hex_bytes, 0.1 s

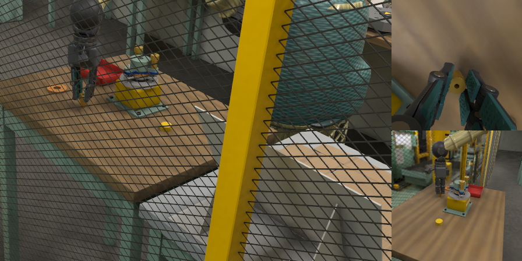R -243 679 1465, -1 100 0, -99 -1 17, 21. Camera 726, 5 46 89, 99 -12 0

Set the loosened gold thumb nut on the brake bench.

80080080080A806803B0A
